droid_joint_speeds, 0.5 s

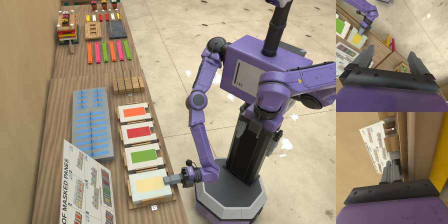R joints 60 -10 59 44 -141 -118 78, 617 -59 2, 84 -54 0, 0 0 -100, 2. L joints 152 24 36 76 3 -112 62, 528 221 423, 0 0 -100, 0 100 0, 94. Torso joints 805. Base. Camera 1121 405 1054, -54 -50 -68, -70 72 2

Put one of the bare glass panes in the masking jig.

[0.01, 0.01, 0.01, 0.02, 0.01, -0.01, 0.01, 0.87, 0.00, 0.00, 0.00, 0.00, 0.00, 0.00, 0.00, 0.00, 0.000, 0.000, 0.000, 0.000]
